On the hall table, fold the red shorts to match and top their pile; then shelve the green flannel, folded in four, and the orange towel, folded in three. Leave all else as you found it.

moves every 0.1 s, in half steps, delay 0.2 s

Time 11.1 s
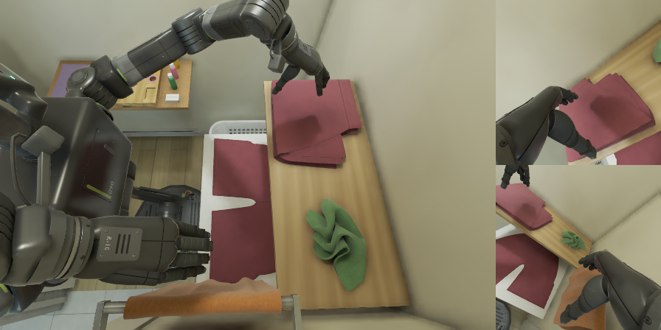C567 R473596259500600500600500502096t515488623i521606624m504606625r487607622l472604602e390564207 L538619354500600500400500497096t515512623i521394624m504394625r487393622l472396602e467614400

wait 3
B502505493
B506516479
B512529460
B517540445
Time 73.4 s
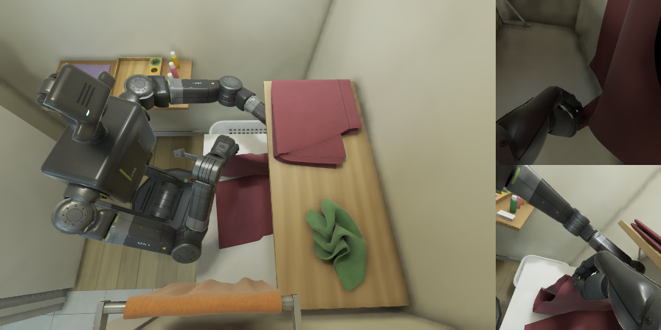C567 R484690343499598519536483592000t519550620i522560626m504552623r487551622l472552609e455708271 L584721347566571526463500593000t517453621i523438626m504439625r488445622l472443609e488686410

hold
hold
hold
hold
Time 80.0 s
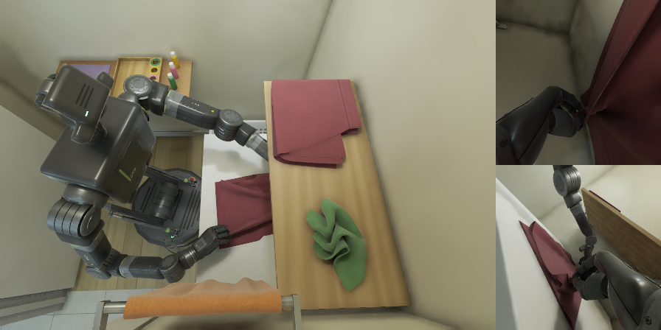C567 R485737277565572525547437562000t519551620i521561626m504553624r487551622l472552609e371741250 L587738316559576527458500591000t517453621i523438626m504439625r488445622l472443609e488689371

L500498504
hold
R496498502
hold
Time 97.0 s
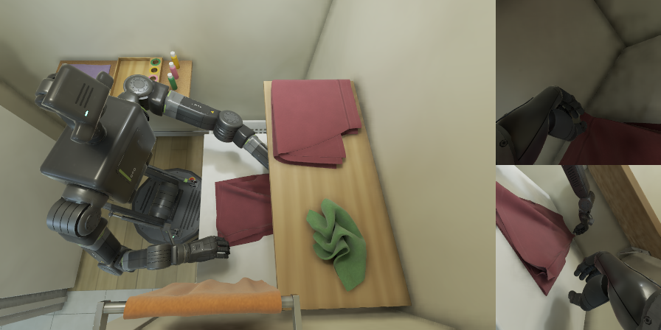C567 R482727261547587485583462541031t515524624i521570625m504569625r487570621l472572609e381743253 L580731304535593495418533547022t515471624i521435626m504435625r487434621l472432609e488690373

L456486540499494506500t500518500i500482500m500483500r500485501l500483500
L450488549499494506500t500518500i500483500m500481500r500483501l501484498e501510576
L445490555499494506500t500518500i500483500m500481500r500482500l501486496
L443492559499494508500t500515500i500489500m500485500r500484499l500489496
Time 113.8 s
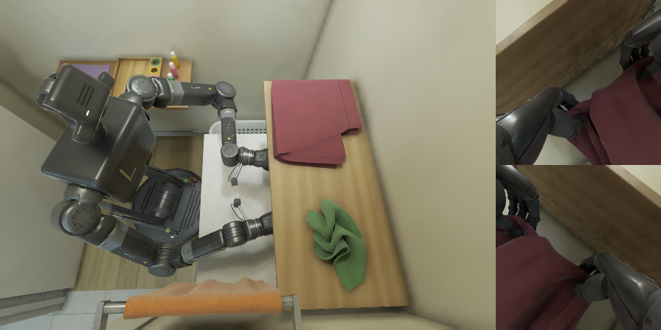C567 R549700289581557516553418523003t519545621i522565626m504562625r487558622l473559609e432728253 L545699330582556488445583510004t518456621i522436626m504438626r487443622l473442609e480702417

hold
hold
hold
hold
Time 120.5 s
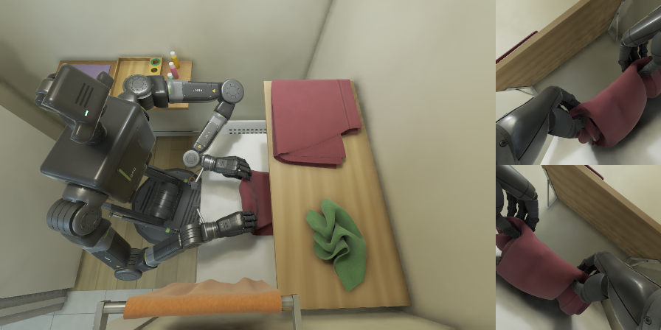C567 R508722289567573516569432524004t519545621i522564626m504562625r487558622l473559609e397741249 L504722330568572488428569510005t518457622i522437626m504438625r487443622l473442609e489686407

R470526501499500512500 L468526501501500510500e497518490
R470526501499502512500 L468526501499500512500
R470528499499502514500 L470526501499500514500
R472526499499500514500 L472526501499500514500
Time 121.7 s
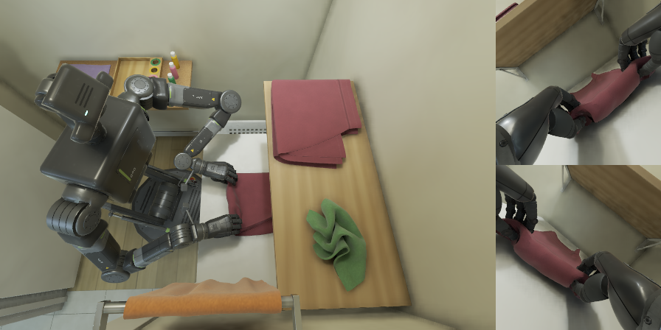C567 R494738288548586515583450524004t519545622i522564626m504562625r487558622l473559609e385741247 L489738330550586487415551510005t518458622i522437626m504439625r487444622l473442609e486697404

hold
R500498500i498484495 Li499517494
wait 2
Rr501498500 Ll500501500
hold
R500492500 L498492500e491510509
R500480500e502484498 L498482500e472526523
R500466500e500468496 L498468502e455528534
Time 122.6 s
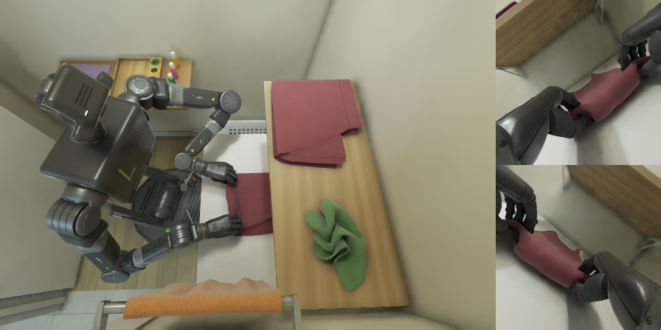C567 R494738289548586515583450524004t518544622i520564626m504562625r488558622l473559609e385741247 L489738330550586487414551510005t518458622i522438626m504439625r487444622l472443609e485697404

R498456500498500498500l500499500e499454494 L500456504e447518535
R498446500e499448494 L500446502500500498500e445508531
R498442500t500516493e503446494 L498442502e446504525
R500444498e503448494 L498444502e451496519
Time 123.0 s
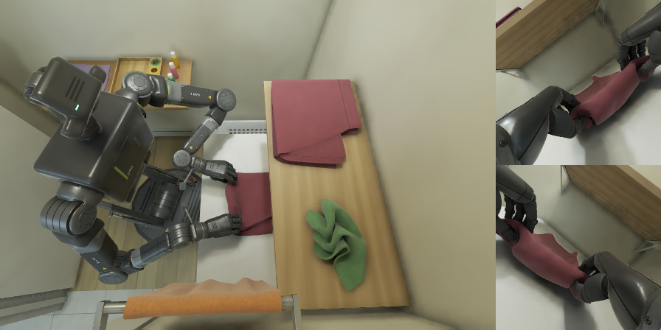C567 R494731289549586515583449524004t518544622i520564626m504562625r488557622l473559609e386733246 L489731330550586488414551510005t518458622i522438626m504439625r487444622l472443609e476701410

R500454498e500450496 L500454502e459488516
R500460498t500517492e496452498 L502458502e463484513
R500458500e498452498 L502456502e463482511
R500454500e498450498 L500454502e463480509
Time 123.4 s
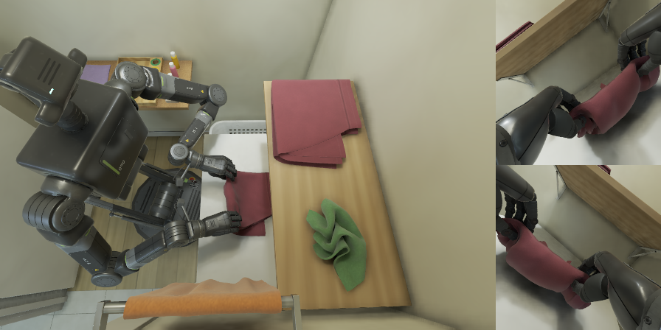C567 R494721289549586515583449524004t518544622i520564626m504562625r488557622l473558609e386725245 L489721330550586487415551510005t518458622i522438626m504439625r487444622l472443609e469700413

R500454500e498450498 L500456502e465480507
R500458500e496450498 L500456502e467478507
R500460500e496452498 L500458502e466478505
R500456498e498452498 L500456502e464482503
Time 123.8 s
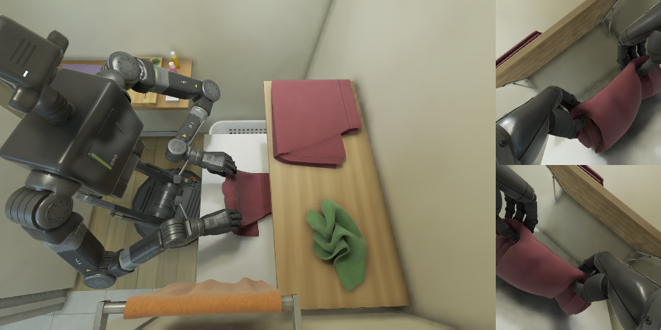C567 R494711289549586514583449524004t518544622i520564626m504562625r488557622l473558609e386712245 L489712330550586487415551510005t518458622i522438626m504439625r487444622l472443609e460695415

R500456498e500452498 L500456502e462482501
R500456500e500452498 L500456502e462482501
R500458500500500502500e498452498 L500458502e460484500
R500456500e500452496 L500456502e453488496
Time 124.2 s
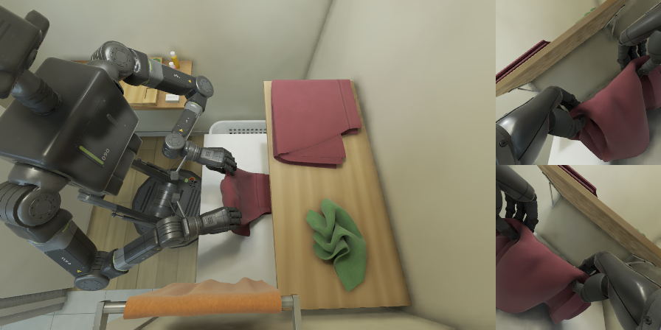C567 R494704289549586514583449524004t518544622i520564626m504562625r488557622l473558609e385705244 L489704330550586487415551510005t518458622i522438626m504439625r487444622l472443609e455692415

R500460500e498452496 L500460502500500500500e447492495
R500470500e494458499 L500468502e443496495
R500482500e494472499 L500482502e443510491
Le457516492
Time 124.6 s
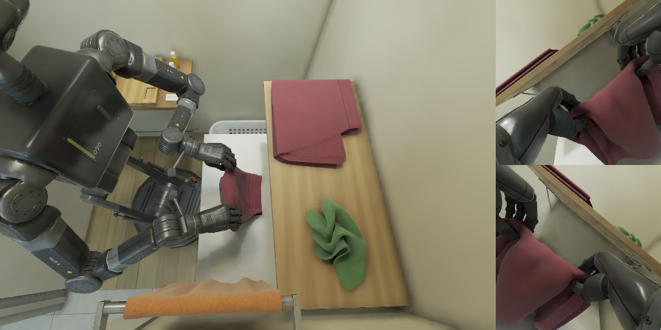C567 R494695289548587515583450525004t518544622i520564626m504562625r488557622l473558609e385693244 L489695330549586487414551510005t518458622i522438626m504439625r487444622l472443609e444689414

hold
hold
hold
hold
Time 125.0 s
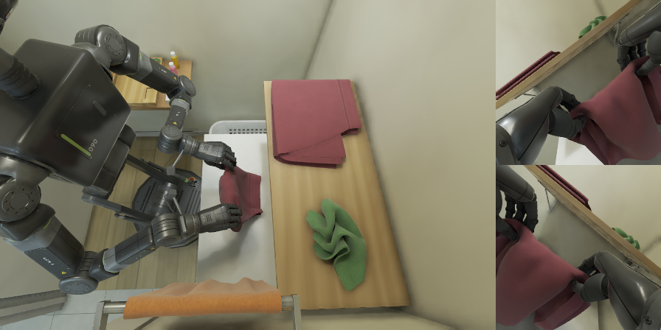C567 R494695289548587515583450525004t518544622i520564626m504562625r488557622l473558609e385692244 L489694330549586487414551510005t518458622i522438626m504439625r487444622l472443609e438691414

hold
L500496502
hold
hold
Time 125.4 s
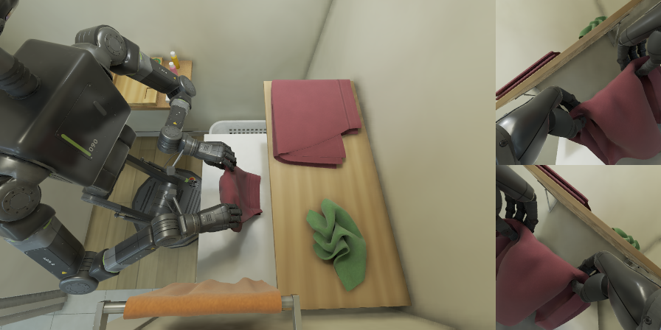C567 R494694289548587515583450524004t518544622i520564626m504562625r488557622l473558609e385692244 L489694330550586487414551510005t518458622i522438626m504439625r487444622l472443609e438691414

hold
hold
hold
hold
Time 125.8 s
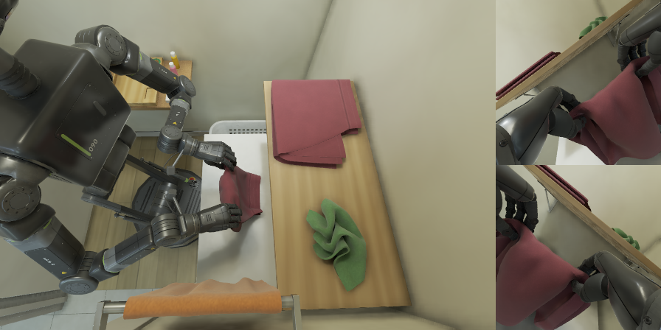C567 R494694289548587515583450524004t518544622i520564626m504562625r488557622l473558609e385692244 L489694330550586487415551510005t518458622i522438626m504439625r487444622l472443609e438691414

hold
hold
hold
hold
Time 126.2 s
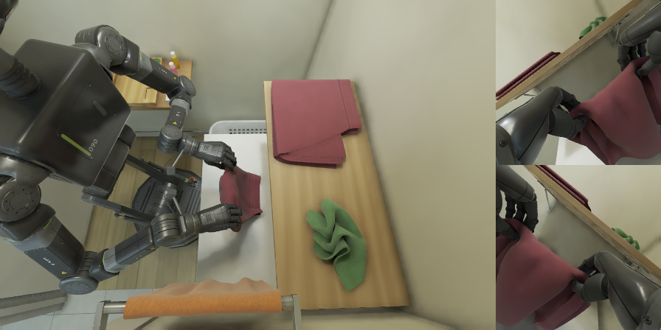C567 R494694289548587515583450524004t518544622i520564626m504562625r488557622l473558609e385692244 L489694330550586487415551510005t518458622i522438626m504439625r487444622l472443609e438691414

R500478500502506498500 L508478503500504498500
R502458500502510498500 L516458505500508498500
R504444502500512496500 L521444508500510496500
R504444504498512496500 L521444508500512496500
R504446504500512496500 L523444508500512496500
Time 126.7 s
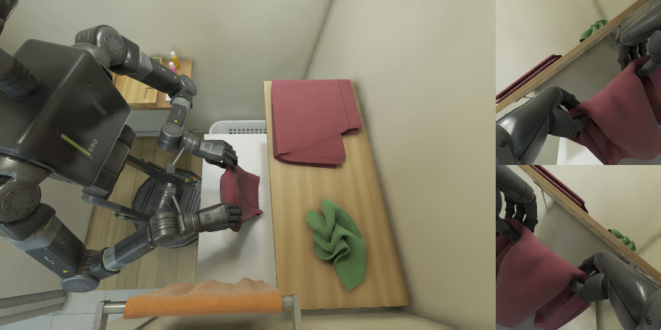C567 R494689289549586514583449521004t518544622i520564626m504562625r488557622l473558609e387693246 L491689330550585486415552513005t519458622i522438626m504439625r487444622l473443609e441689415

R504450502500512498500 L521448506500510496500
R502466500 L512466503500506498500
L504484502
hold
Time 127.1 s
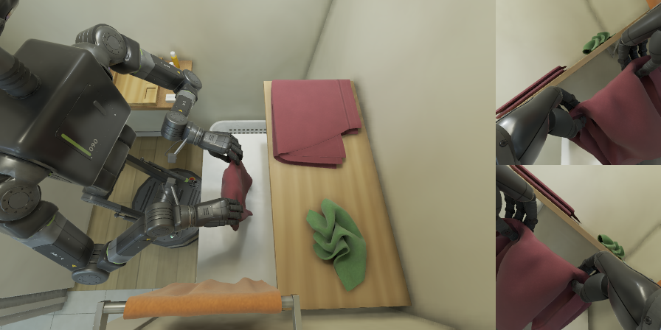C567 R495679289552585509584447514004t518545622i520564626m504562625r488557622l473558609e392694251 L495679331551584481418554519005t519458622i522438626m504439625r487444622l473443609e446685416

L498496502
hold
hold
hold
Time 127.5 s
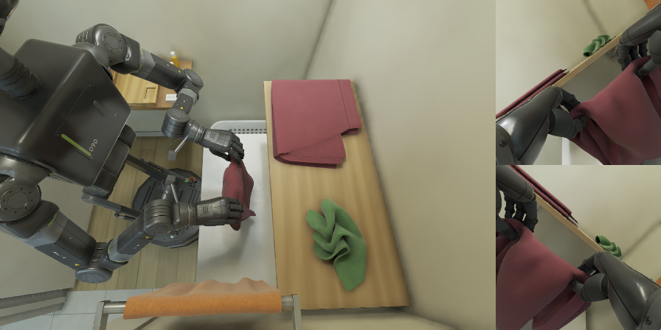C567 R495679289552585509584447514004t518545622i520564626m504562625r488557622l473558609e392694251 L495678331551584481418554519005t519458622i522438626m504439625r487444622l473443609e446685416

B500501506
B499503520
B497505539
B496506554
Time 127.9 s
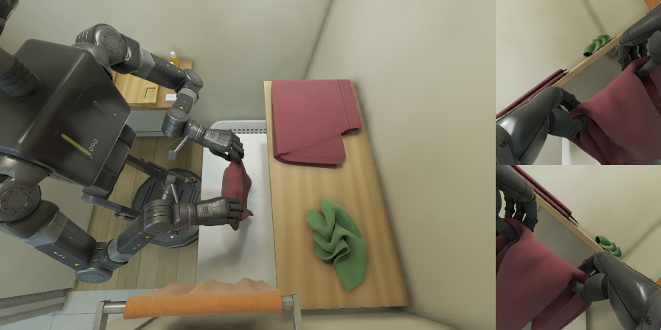C567 R496679290552585509584447515004t518545622i520564626m504562625r488557622l473558609e394694251 L496678332551584482418554518005t519458622i523438626m504439625r487444622l473443609e445685418

B496507562
B496508561
B497507553
B498504535
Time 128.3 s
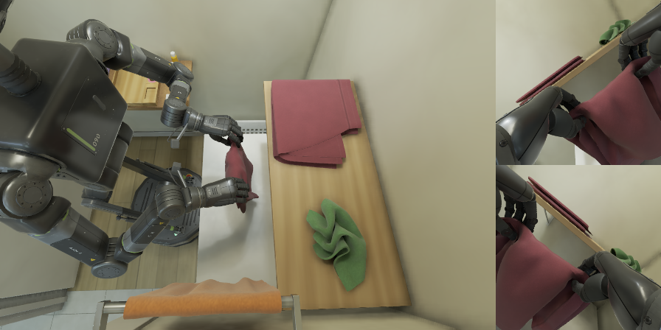C567 R500678308550585516581447526004t518545622i520564626m504562625r488557622l473558609e404694255 L495678349553584489416554508005t519458622i523438626m504439625r487444622l473443609e434685427

B499502516
hold
hold
hold
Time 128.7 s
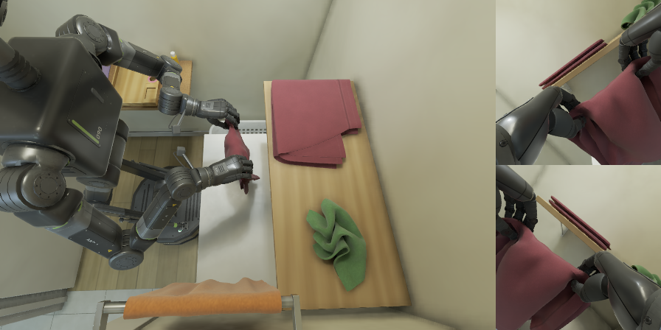C567 R502678323548585521578447535004t519545622i520564626m504562625r488557622l473558609e413694260 L492678363554584494416554498005t518458622i523438626m504439625r487444622l472443609e423685434

hold
hold
L498498500
R498498500 L498498500
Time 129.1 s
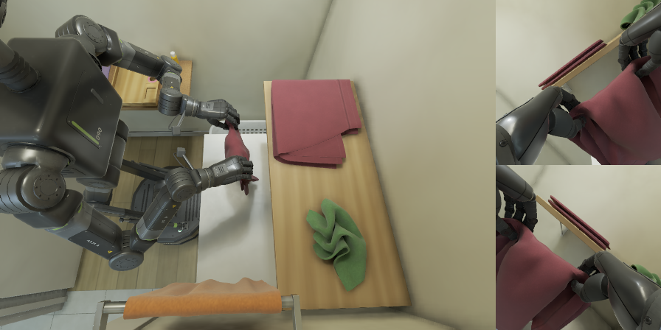C567 R502678322548585521578447534004t519545622i520564626m504562625r488557622l473558609e412694260 L492678363554584494416554498005t518458622i523438626m504439625r487444622l473443609e423685434

hold
hold
hold
hold
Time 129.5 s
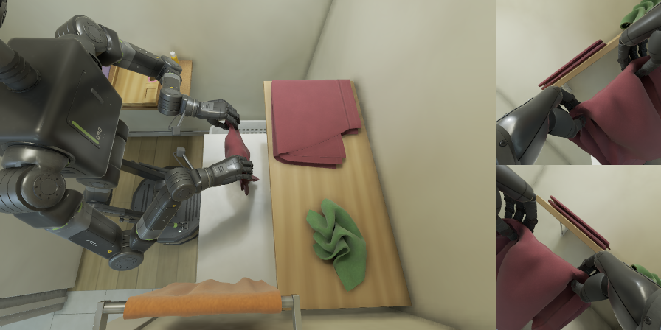C567 R502678322548585521578447534004t519545622i520564626m504562625r488557622l473558609e412694260 L492678363554584495416554498005t518458622i523438626m504439625r487444622l473443609e423685433

hold
hold
hold
R500488500 L502488502500502500500
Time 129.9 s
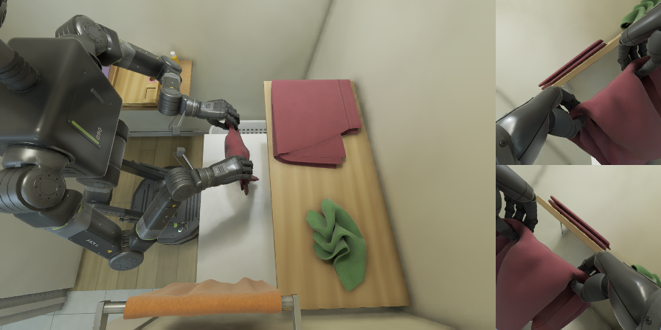C567 R502678323548585521578447534004t519545622i520564626m504562625r488557622l473558609e412694260 L492678363554584495416554498005t518458622i523438626m504439625r487444622l473443609e423685433

R500478502500502500500 L504476503
R502462502500504500500 L507462505500504500500
R501454504500504500500 L509454506500504500500
R503440505500506498500 L513440508500506500500
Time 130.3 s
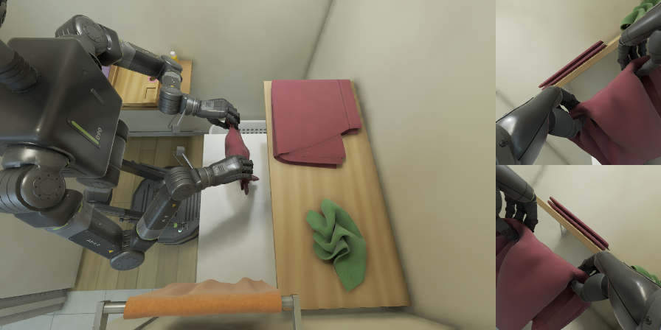C567 R502676323548585521578447534004t518545622i520564626m504562625r488557622l473558609e415694261 L493676363553584494416554499005t518458622i523438626m504439625r487444622l473443609e425684433

R503432507500506500500 L513432508500506500500e542468503
R503426507500508500500 L513426508500508500500
R503426507500506500500 L511426508500508500500
R501426506498506498500 L511426508500508498500
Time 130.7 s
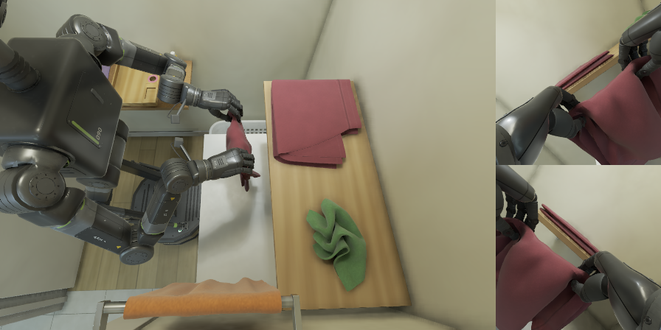C567 R503666324549585519579447531004t518545622i520564626m504562625r488557622l473558609e422692264 L495666364553584492415553502005t518458622i523438626m504439625r487444622l473443609e431680434

R499424506498506498500 L507426507501506496500
R499426506499504494500 L503426507501504494500
R499426506501502492500 L501424508501502492500
R497426504502502490500e555454497 L501424508500502490500e535460498
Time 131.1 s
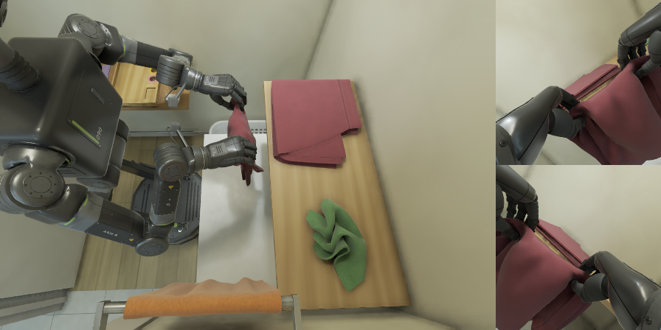C567 R504652325551585517580447528004t518545622i520564626m504562625r488557622l473558609e435686270 L498652366553584490416554507005t518458622i522438626m504439625r487444622l473443609e439673433

R497424506502502490500e556446489 L501424506500502490500e535460499
R497424506500502490500 L499424508500500490500e533458497
R497424506500502490500 L499424508502500490500
R497424506500502490500e547442497 L499424508502502490500
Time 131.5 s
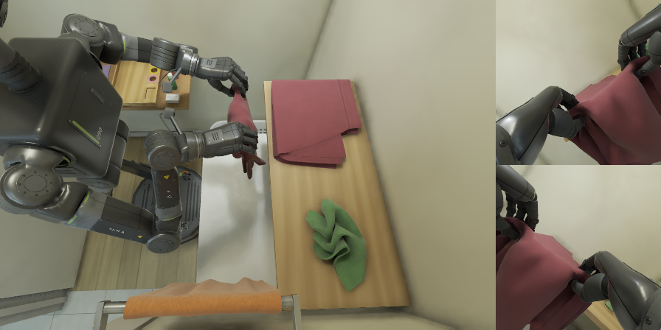C567 R504637326556581516577442526004t518545622i520564626m504562625r488557622l473558609e445678271 L499637367558581489420559508005t518458622i522438626m504439625r487444622l473443609e446666433

R499424506502502490500e546436489 L499424508500502488500
R499426506502502490500 L499426508500502488500
R497430506502502490500 L499430508502500490500
R499430508500500488500e531440495 L501428508500500490500
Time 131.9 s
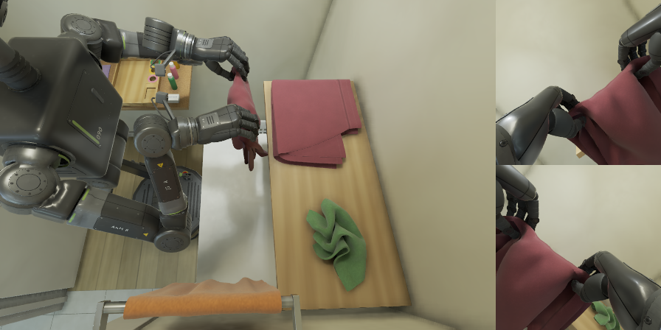C567 R505620328562577516573436525003t518545622i520564626m504562625r488557622l473558609e457663272 L499620369564576488425565509004t519458622i522438626m504439625r487444622l473443609e453655431

R501430508500502488500e531436487 L503430509500502490500
R503432507500502488500m501493498e527442496 L505432509500502488500
R505432509502502486500 L509432509500502486500
R512430512501500484500 L516428513501502482500
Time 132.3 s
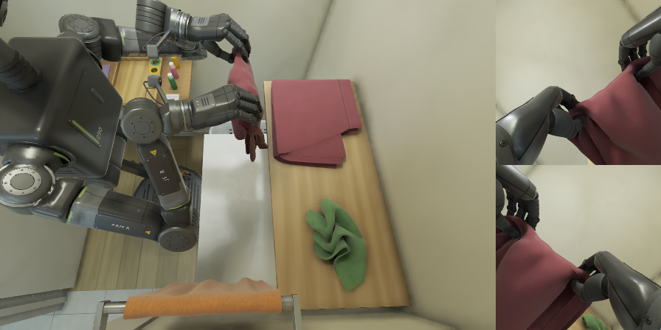C567 R505608329567572515568431525003t518545622i520564626m504562625r488557622l473558609e462654271 L500608370568572488429569510004t519458622i522438626m504439625r487444622l473443609e457649430

R522426514501500482500i500483494m500493497e516448499 L526426514501500482500
R532428513501502482500e514444486 L534428516501500480500
R541430513501502480500e510452487 L540432515499502480500
R545440511501500480500 L546442514499502480500
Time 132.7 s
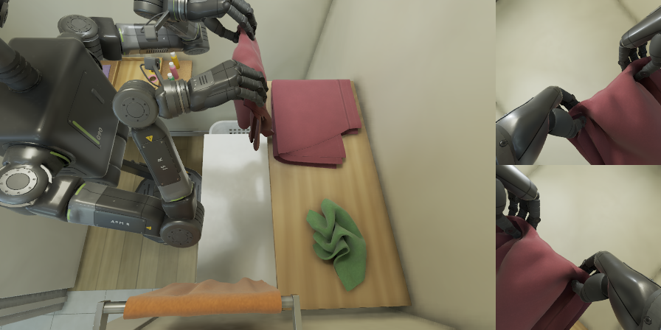C567 R509592332575564515560424524003t518545622i520564626m504562626r488557622l473558609e467641272 L505592373576564488437577511004t519458622i522438626m504439625r487444622l472443609e459641431

R547454512501500480500 L548454514499500482500
R549472510501502484500 L549470512501500484500
R549484508500502486500 L549484510500500486500
R550494506502500490500 L552494506500500490500
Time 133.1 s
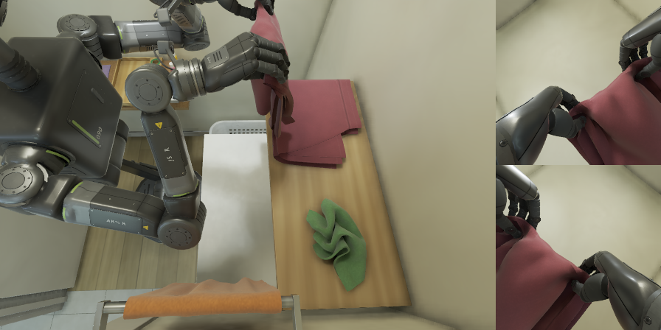C567 R518582334582556514552418524003t518545621i520564626m504562626r488557622l473558609e468637273 L514582376583555487446584511004t519458622i522438626m504439625r487444622l472443609e459639432

R552498506501500492500 L554498507499500492500
R556498505501500494500 L556498505
R560498506e503488496 L560498506501500496500
R562498504501500496500e503476484 L562496506501500494500
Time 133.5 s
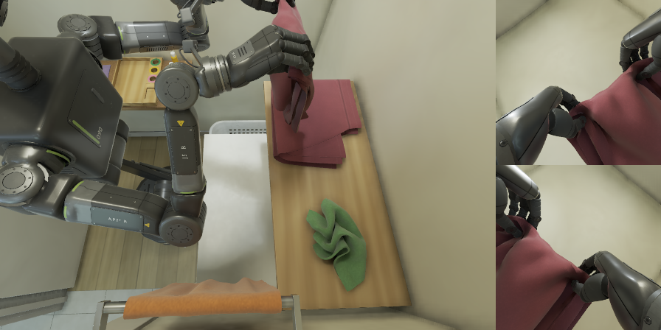C567 R531580337586549514546414523003t519545621i520564626m504562626r488557622l473558609e468637275 L527580378586549487453587511004t519457622i522438626m504439625r487444622l473443609e459641431

R564498502501500494500e503478492 L566498505
R568496503501500494500 L568498503499500494500
R572498504501500494500 L570498503
R574498504 L574496506499500494500
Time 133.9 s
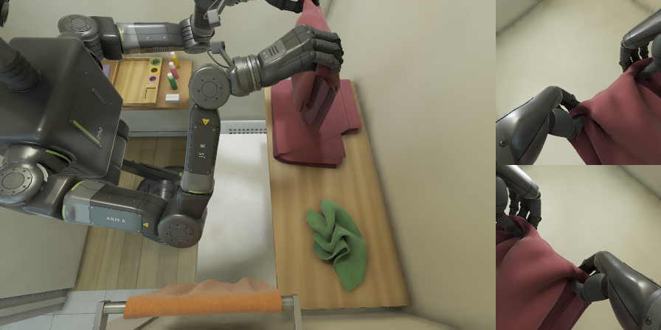C567 R542580338587548514544413523003t519545621i520564626m504562626r488557622l473558609e468634273 L539580379587547487454588512004t519457622i522438626m504439625r487444622l472443609e460641429

R574498504501500496500 L572496504
R568496503501500496500 L568498503501500494500
R559498501501500494500 L559496501
R544496501 L544496501e508480487
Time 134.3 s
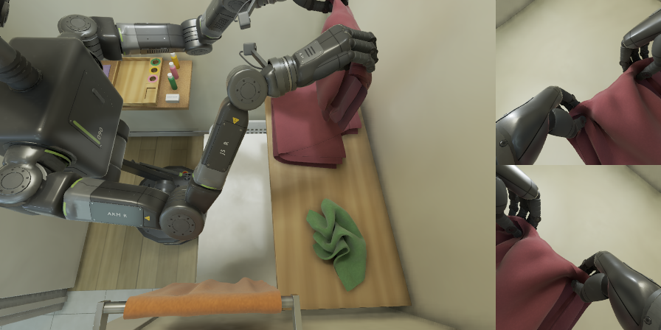C567 R558580339588546514542412523003t519545621i520564626m504562626r488557622l473558609e470631278 L555580380589545487457589512004t519457622i522438626m504439625r487444622l473443609e462638425

R533498499 L529494499e506482491
R514494498 L512494498
L502496498498500498500
hold
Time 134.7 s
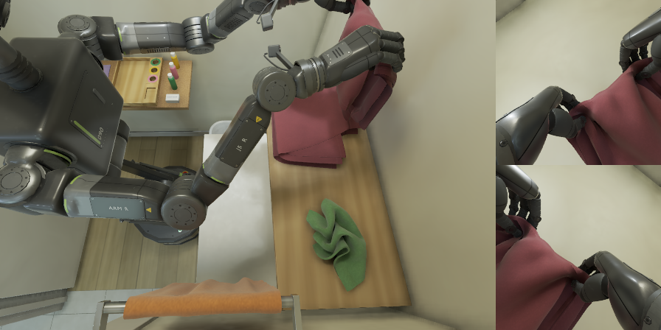C567 R570580339589544514540411523003t519545621i520564626m504562626r488557622l473558609e470627283 L566580380589543487458590512004t519457622i522438626m504439625r487444622l472443609e464634422

R496498497 L496496499500500498500
hold
L496496499
hold
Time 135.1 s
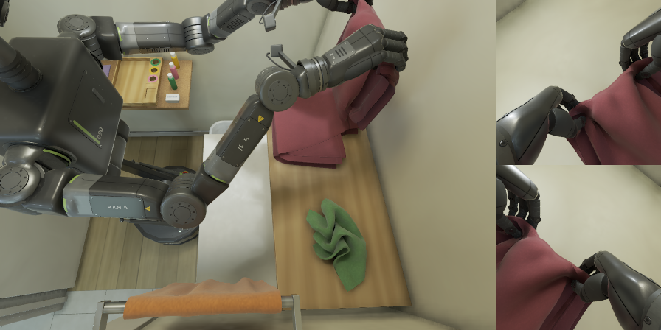C567 R570580339589543514540411523003t519545621i520564626m504562626r488557622l473558609e470627282 L566580380590543487459590512004t519457622i522438626m504439625r487444622l473443609e464634422

hold
L494496497
R494496497
L494496499
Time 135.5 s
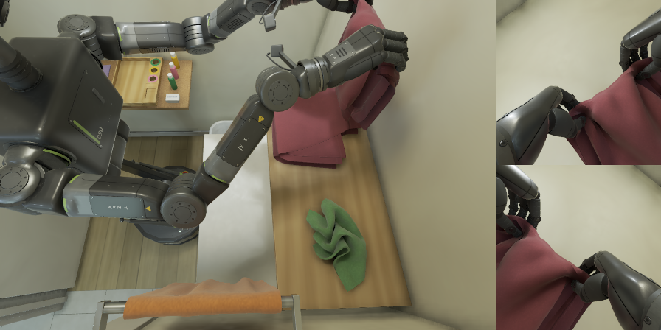C567 R570580339589543514540411523003t519545621i520564626m504562626r488557622l473558609e470627283 L566580380590542487459590512004t519457622i522438626m504439625r487444622l473443609e464634422

hold
hold
hold
hold
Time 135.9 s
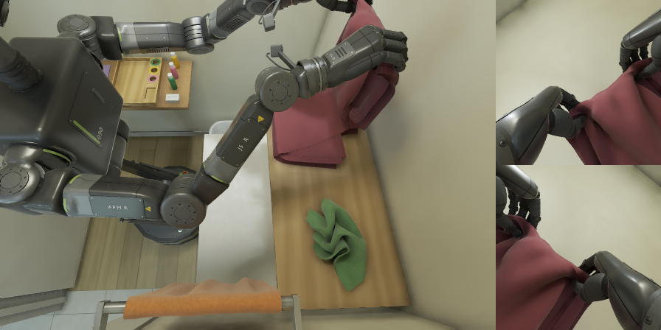C567 R569580339589543514540411523003t519545621i520564626m504562626r488557622l473558609e470627282 L565580380590542487459590512004t519457622i522438626m504439625r487444622l473443609e464635422

hold
hold
hold
hold
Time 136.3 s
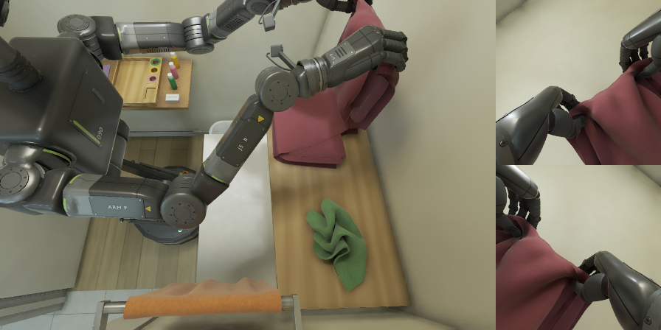C567 R570580339589543514540411523003t519545621i520564626m504562626r488557622l473558609e470627282 L566580380590542487459590512004t519457622i522438626m504439625r487444622l473443609e464635422

hold
hold
hold
hold
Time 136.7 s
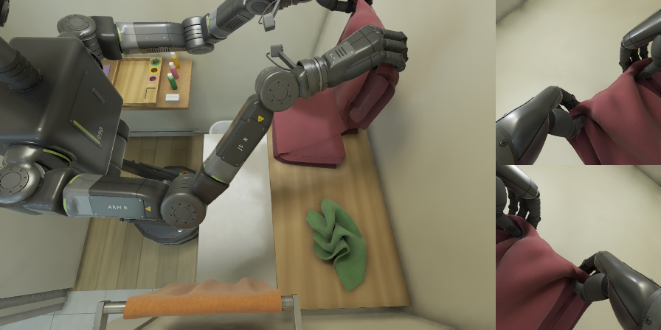C567 R569580339589543514540411523003t519545621i520564626m504562626r488557622l473558609e470627282 L566580380590542487459590512004t519457622i522438626m504439625r487444622l473443609e464635422

hold
hold
hold
hold
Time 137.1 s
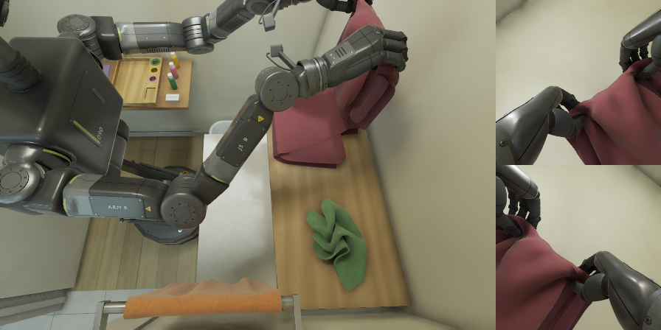C567 R569580339589543514540411523003t519545621i520564626m504562626r488557622l473558609e470627282 L566580380590542487459590512004t519457622i522438626m504439625r487444622l473443609e464635422

R507498497 L507496497
R519498497 L518496499
R533498497500500498500 L531498499
R541498498 L538498500
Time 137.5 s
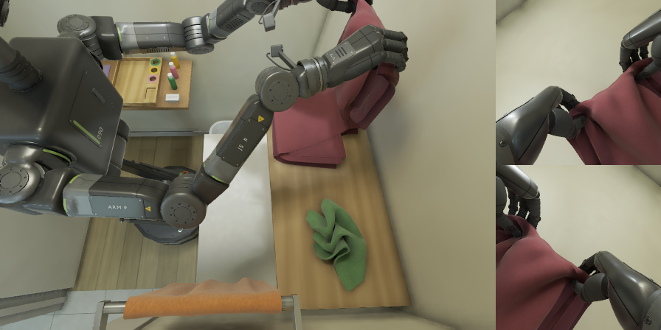C567 R570580339589543514540411523003t519545621i520564626m504562626r488557622l473558609e470627283 L566580380590542487459590512004t519457622i522438626m504439625r487444622l472443609e464634422

R547498499 L545500499500500498500
R547500497 L547500497
R543500499500500498500 L545502499
R537502498 L537500498
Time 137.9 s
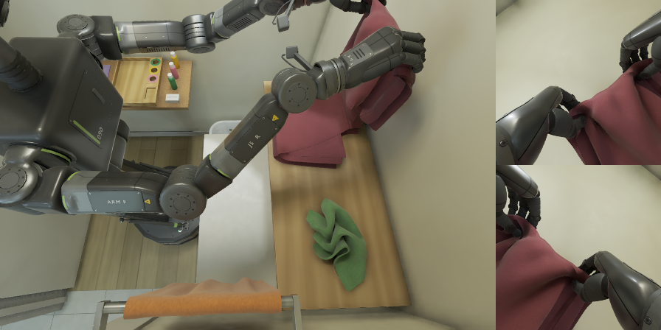C567 R580581339589543514539411523003t519545621i521564626m504562626r488557622l473558609e471620289 L576581380590542487459590512004t519457622i522438626m504439625r487444622l473443609e466628417

R531504499 L529502499
R523506498500500498500 L523506498500500498500
R514506498 L516506499
R509508497 L511508498498500498500
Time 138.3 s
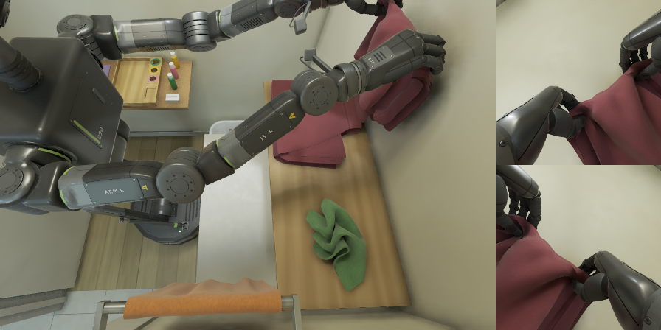C567 R588582339589543514539411523003t519545621i521564626m504562626r488557622l473558609e470614294 L583582380590542487459591512004t519457622i522438626m504439625r487444622l473443609e467624413

R502510498500502498500e496486514 L504510499
R497512495 L498512498500500498500
R486520496 L488520498
R479530495500500498500 L480528499
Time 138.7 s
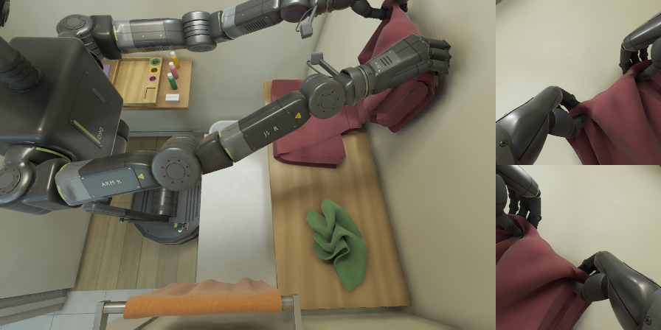C567 R591584339590542514538410523003t519545621i520564626m504562626r488557622l473558609e469609298 L587584380590541486460591511004t519457622i522438626m504439625r487444622l473443609e468623411

R474532496 L476532498
R472528496 L474528498498500498500
R470526497500500498500e501546470 L470524497
R468526497e499544469 L468524499500500498500
